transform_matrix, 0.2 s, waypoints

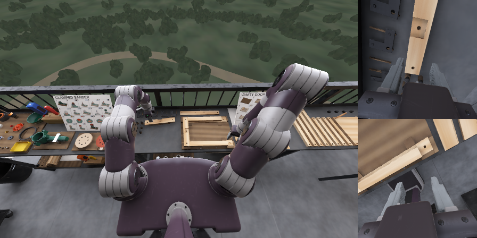R 303 -359 196, 1 0 -100, -33 -94 0, 53. L 539 209 99, 0 0 -100, -99 -11 0, 53. Base. Camera 13 -3 908, 53 -1 -85, -3 -100 0
right matrix: 0.943 -0.332 0.008 0.303 -0.332 -0.943 0.001 -0.359 0.008 -0.004 -1.000 0.196; gripper: 0.053
left matrix: 0.106 -0.994 -0.003 0.539 -0.994 -0.106 0.001 0.209 -0.001 0.003 -1.000 0.099; gripper: 0.053
base: 0.000 0.000 0.000

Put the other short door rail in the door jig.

right matrix: 0.943 -0.332 0.009 0.303 -0.333 -0.943 0.002 -0.360 0.008 -0.005 -1.000 0.196
left matrix: 0.098 -0.995 -0.004 0.540 -0.995 -0.098 0.002 0.209 -0.002 0.004 -1.000 0.088
